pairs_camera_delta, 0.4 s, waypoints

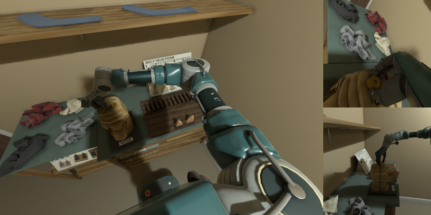R -308 2 559, 1 59 80, -95 -24 18, 19, tips 13 30 124, 25 64 125, 6 63 124, -10 41 57, -22 41 52. Base. Head -20 53. Camera 724, 0 -59 -80

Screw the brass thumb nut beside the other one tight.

position x=-1 y=+0 z=-1 rotation rx=+0.4 ry=+28.2 rz=+37.7 grip=-14 thumb thumb_x=+6 thumb_y=+22 thumb_z=-8 index index_x=-2 index_y=-11 index_z=-4 middle middle_x=+0 middle_y=-8 middle_z=-3 ring ring_x=+0 ring_y=+0 ring_z=+0 little little_x=+0 little_y=+0 little_z=+0 | base forward=+0 left=+0 turn_left=+0.0 | head pan=+0.1 tilt=-0.1
